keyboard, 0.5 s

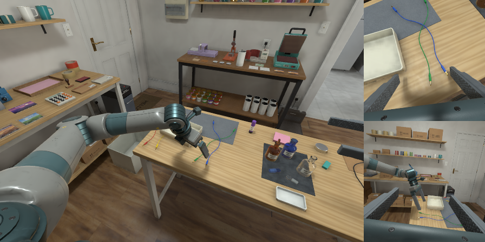R 413 288 309, -87 7 49, 49 7 87, 128. L 57 550 504, 31 90 30, 72 -2 -69, 128. Camera 627, 0 62 79, 100 0 0

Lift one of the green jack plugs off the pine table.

L> d7 f1 s1 i1 e1 j1
